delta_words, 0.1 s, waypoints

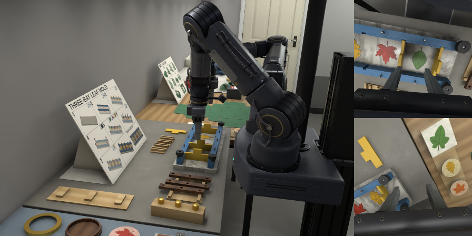R 160 437 1587, 0 100 1, 57 -1 82, 57. L 98 467 1241, 3 100 3, -12 3 -99, 48. Base. Camera 570, 1 31 95, 100 -3 0

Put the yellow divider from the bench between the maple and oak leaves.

R left 1 ccw 1 L left 28 up 1 away 83 tipaway 7 ccw 26 tipright 11 B500500500
